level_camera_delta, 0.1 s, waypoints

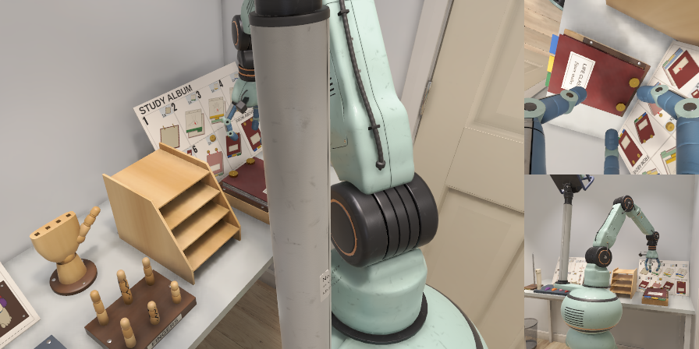R -21 507 879, -1 100 0, -73 -1 68, 66, tips 0 -41 146, 36 20 146, -35 20 146. Base. Camera 1482, 1 59 81, 100 -1 0

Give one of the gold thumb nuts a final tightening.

R524477484499500499501t500500500i500500500m500499500
